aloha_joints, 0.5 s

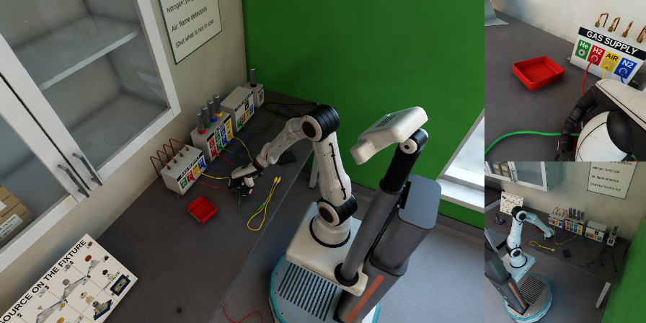R joints 22 17 132 69 41 -109, 521 -6 854, -8 34 -94, 97 23 0, 0, tips 25 57 154, 27 72 156, 9 64 89, -15 62 79, -31 59 72. Torso joints 508. Base. Camera -6 683 2049, 39 -55 -73, -85 -51 -7
[0.379, 0.300, 2.305, 1.211, 0.719, -1.906, 0.00, 0.025, 0.057, 0.154, 0.027, 0.072, 0.156, 0.009, 0.064, 0.089, -0.015, 0.062, 0.079, -0.031, 0.059, 0.072, 0.508, 0.000, 0.000, 0.000]

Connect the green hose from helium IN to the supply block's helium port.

[0.386, 0.322, 2.302, 1.237, 0.715, -1.937, 0.00, 0.029, 0.083, 0.138, 0.033, 0.048, 0.139, 0.009, 0.065, 0.086, -0.015, 0.063, 0.077, -0.031, 0.060, 0.070, 0.508, 0.000, 0.000, 0.000]
